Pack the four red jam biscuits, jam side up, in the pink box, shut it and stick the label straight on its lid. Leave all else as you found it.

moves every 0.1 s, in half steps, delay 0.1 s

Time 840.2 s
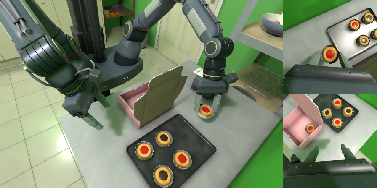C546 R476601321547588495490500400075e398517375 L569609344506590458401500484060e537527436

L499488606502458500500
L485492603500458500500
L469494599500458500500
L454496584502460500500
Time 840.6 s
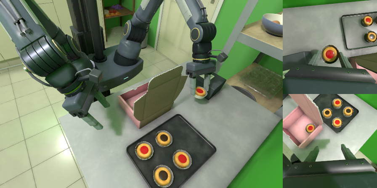C546 R476601321547588495490500400075e398517375 L566608366519590461411499454060e527517452

L437500561502458500500
L426500534502456500500
L418500506502454500500
L415500482502456500500
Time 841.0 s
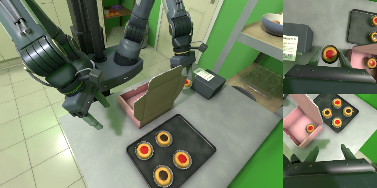C546 R476601321546588495490500400075e398517375 L551608375530591470431499428060e515512455

L412502465502458500500
L410502455500458500500
L412502451498460500500
L418502454498462500500
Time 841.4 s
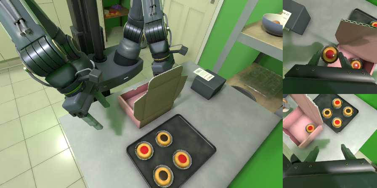C546 R476601321547588495490500400075e398517375 L532608365538591482457500410060e500513442

L432502462500470500500
L451500473500480500500
L475500487500488502500
hold
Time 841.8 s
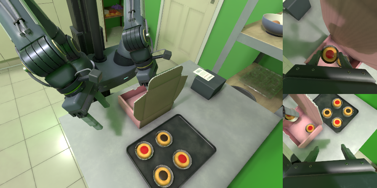C546 R475601321547588495490500400075e398517375 L521609359541591489474500403060e492517433

hold
hold
L506522494
L513548487
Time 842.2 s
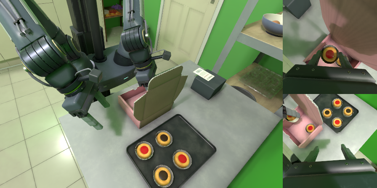C546 R475601321547588495490500400075e398517375 L521611358540591489474500403060e492518431

L517560483
L515558483
L509548490
L502534500
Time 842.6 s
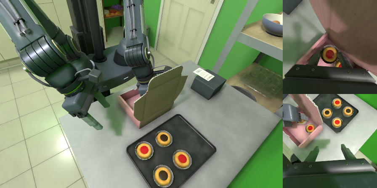C546 R476601321547588495490500400075e398517375 L524624354540591489474500403060e491523422

L500520504
L500510502498500500510
L502504502500500500508
hold
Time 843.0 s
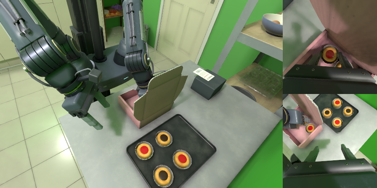C546 R475601321547588495490500400075e398517375 L524627354541591489474500403060e490524420

hold
hold
hold
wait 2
R519504489 L500472504
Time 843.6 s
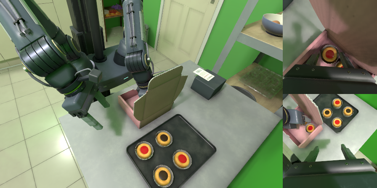C546 R475601321547588495490500400075e398517375 L524627354540591489474500403068e490524420

R539508472 L498442508498502500460
R556512459 L491420518498506500460
R569514449 L488412531500512500460
R575516446 L507434528498532500500
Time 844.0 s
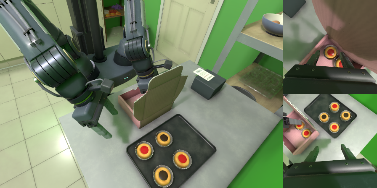C546 R487604312546588496490500400075e406522363 L523611358540591486469499405053e493517432

R577516448 L529464520496550498472
R580518454 L539480516496558498500
R584518460 L537482514496560500500
R588516470 L537482514496560500500
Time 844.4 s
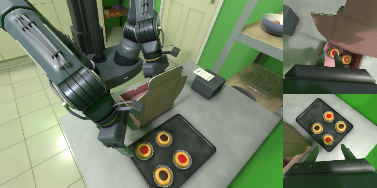C546 R505608301546589496490500400075e420530351 L530605361531590469433497426028e506513447

R591516479 L539480514496562498500
R593516487 L537480514496562498500
R590516495 L535482514496560500500
R594516501 L535482516496560500500
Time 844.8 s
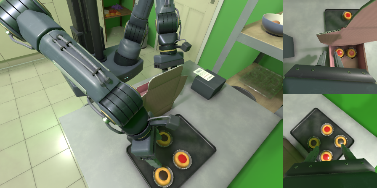C546 R525612298546589496490500400075e437539345 L538601364514588455407496464025e519513459

R590516505 L537482516496560500500
R568512503 L535482516496562498500
R546508502 L535482516496562498500
R522502501 L533482514496562500500
